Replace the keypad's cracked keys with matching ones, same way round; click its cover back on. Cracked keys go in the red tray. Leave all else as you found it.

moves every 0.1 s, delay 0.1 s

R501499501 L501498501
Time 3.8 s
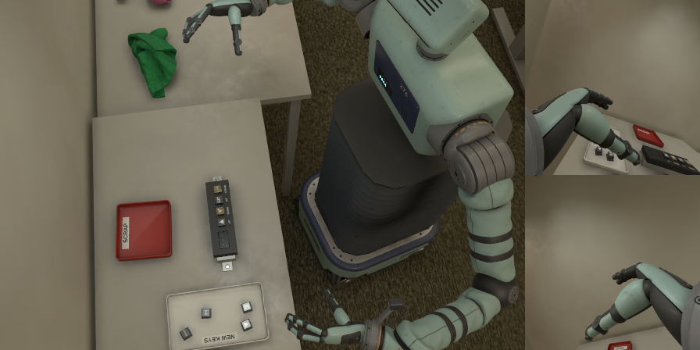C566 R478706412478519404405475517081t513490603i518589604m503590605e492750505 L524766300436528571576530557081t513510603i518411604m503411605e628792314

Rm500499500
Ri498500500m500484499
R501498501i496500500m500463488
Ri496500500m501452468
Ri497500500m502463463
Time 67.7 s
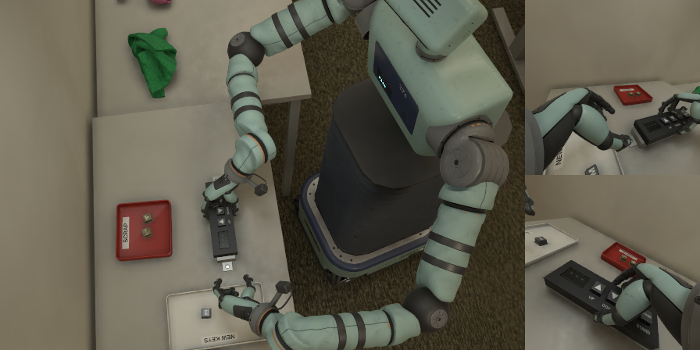C566 R476798360506592462401500486033t512509604i513571605m505538553e492767455 L485782316489564576599500514029t512489604i512432605m505463563e584772299

L501498502
hold
R501498502
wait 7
Rt500525495i502475496
Rt500512499i501488500
Rt500499500i500501500
hold
Rt500498500i500501500
Rt500498500i500501500
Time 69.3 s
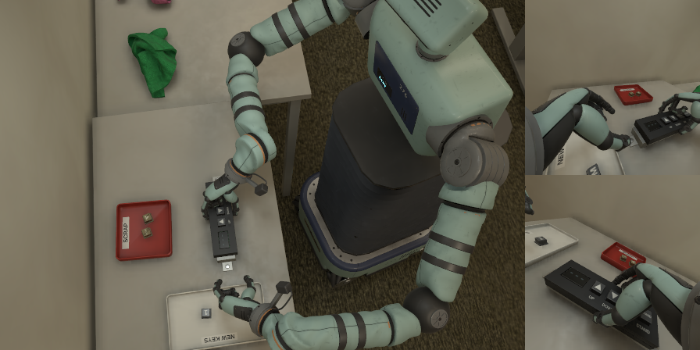C566 R476798360506592462401500486037t512506605i513574605m505538553e492767455 L485782316489564576599500514029t512489604i512432605m505463563e584771299

Rt500497500i500503500
Rt500491500i500507500m500499504
R501499501t500493500m500500505
Rt501496500i500502500m500500505
Rm500500505
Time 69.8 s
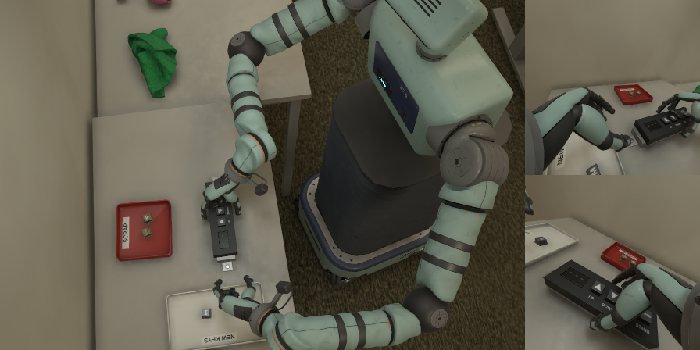C566 R476798360506592462401500486047t512499605i513580606m505537557e492767455 L485782316489564576599500514029t512489604i512432605m505463563e584772299

R500494501t500501500m500499504
R500487502m500499504
R501478506498500500500
R502468511496500500500
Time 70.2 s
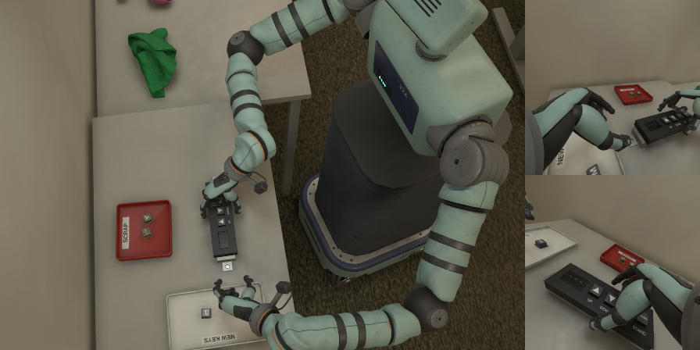C566 R476793360506592461401500486045t512500605i513579606m505537562e491765455 L485782316489564576599500514029t512489604i512432605m505463563e584772299

R502468525492500499500
R502475541486500498500
R503480550483500497500
R503482553482500497500e507508567
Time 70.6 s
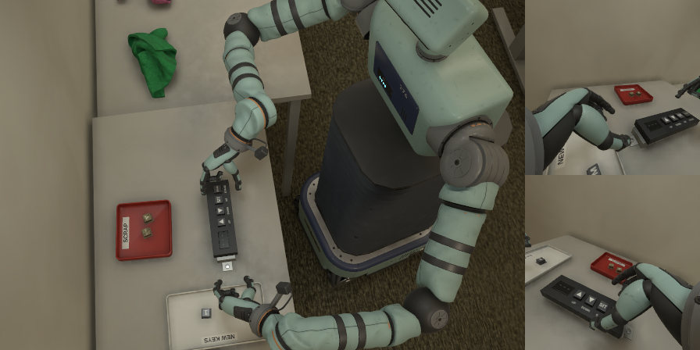C566 R477782375508583444401500486045t512500605i513579606m505537562e490767475 L485782316489564576599500514029t512489604i512432605m505463563e584772299

R503485550483500497500e512505566
R504486545484500498500e517503560
R503489534488500498500
R502493522492500499500
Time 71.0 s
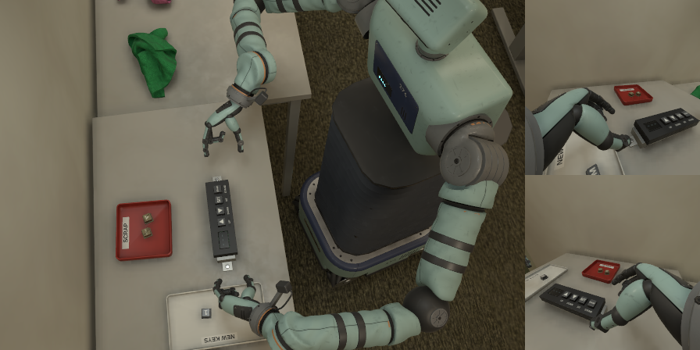C566 R479776393509569428401500487045t512500605i513579606m505537562e495768496 L485782316489564576599500514029t512489604i512432605m505463563e584772299

R501496512496500499500 L501499500
hold
R501499501
hold
hold
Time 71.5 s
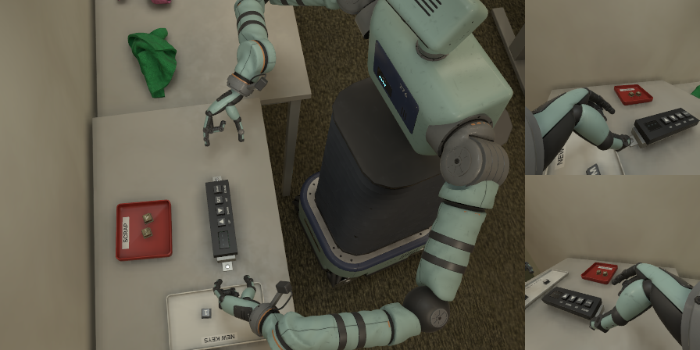C566 R479775397510565424401500486045t512500605i513579606m505537562e498768505 L485782316489564576599500514029t512489604i512432605m505463563e584772299

hold
hold
R501499500
hold
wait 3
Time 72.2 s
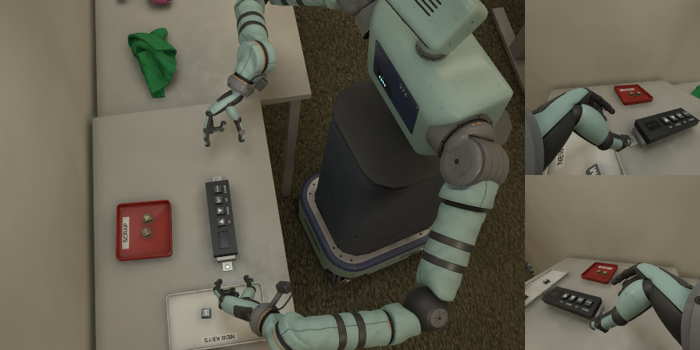C566 R479775397510565424401500487045t512500605i513579606m505537562e498768505 L485782316489564576599500514029t512489604i512432605m505463563e584772299

hold
hold
hold
hold
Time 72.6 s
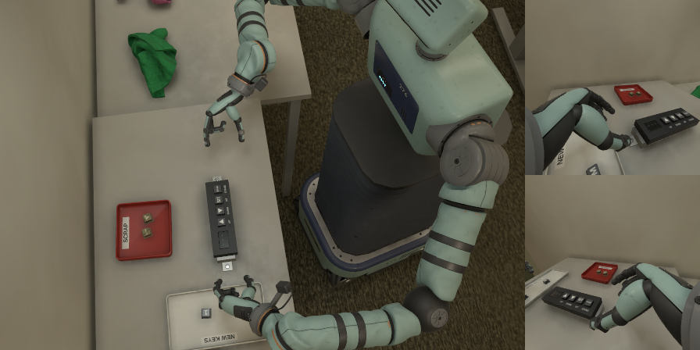C566 R479775397510565424401500487045t512500605i513579606m505537562e498768505 L485782316489564576599500514029t512489604i512432605m505463563e584772299

hold
hold
hold
hold
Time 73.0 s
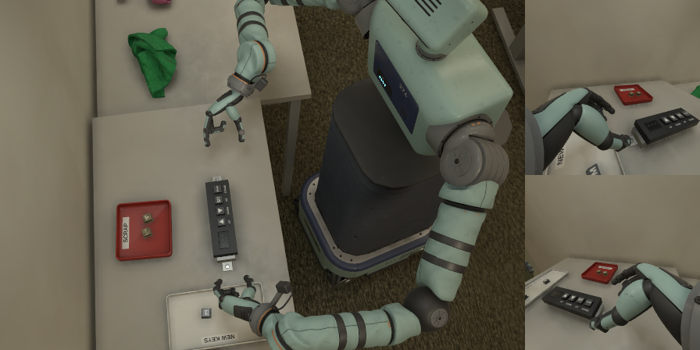C566 R479775397510565424401500487045t512500605i513579606m505537562e498768505 L485782316489564576599500514029t512489604i512432605m505463563e584772299

done
